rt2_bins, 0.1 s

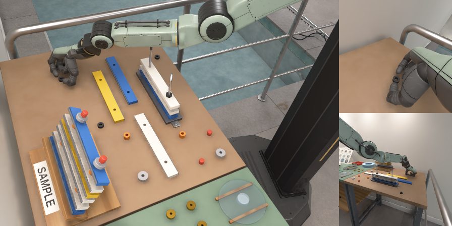R 868 -184 0, 29 23 -93, 61 -80 -1, 17, tips 22 31 128, 23 82 131, 8 52 89, -13 48 79. Base. Camera 733 692 812, -20 -63 -75, -98 20 9

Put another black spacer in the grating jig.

0 128 128 127 128 128 128 217 128 128 128 128 128 128 128 128 128 128 128 128 128 128 128
